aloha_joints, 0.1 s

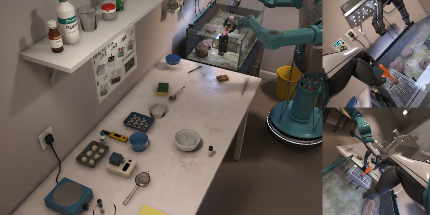R joints 74 44 -31 82 102 -81 -43, 588 -220 253, 12 33 -94, 30 88 35, 88, tips 15 -5 124, 21 98 125, 4 99 125. L joints 98 19 -91 92 31 -39 63, 632 -78 195, 38 -32 -87, -68 55 -50, 28, tips 16 -16 125, 16 -76 125, 7 -44 74. Torso joints 213. Base. Camera 771 2164 1288, 12 -77 -63, -99 -14 -2
[1.706, 0.327, -1.590, 1.606, 0.535, -0.684, 1.102, 0.30, 0.016, -0.016, 0.125, 0.016, -0.076, 0.125, 0.007, -0.044, 0.074, 1.288, 0.760, -0.539, 1.432, 1.786, -1.412, -0.748, 0.92, 0.015, -0.005, 0.124, 0.021, 0.098, 0.125, 0.004, 0.099, 0.125, 0.213, 0.000, 0.000, 0.000]

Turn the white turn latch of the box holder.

[1.709, 0.305, -1.593, 1.550, 0.554, -0.653, 1.080, 0.28, 0.016, -0.018, 0.124, 0.016, -0.075, 0.125, 0.007, -0.044, 0.074, 1.288, 0.760, -0.539, 1.432, 1.787, -1.412, -0.748, 0.92, 0.016, -0.005, 0.125, 0.021, 0.098, 0.125, 0.004, 0.099, 0.125, 0.213, 0.000, 0.000, 0.000]
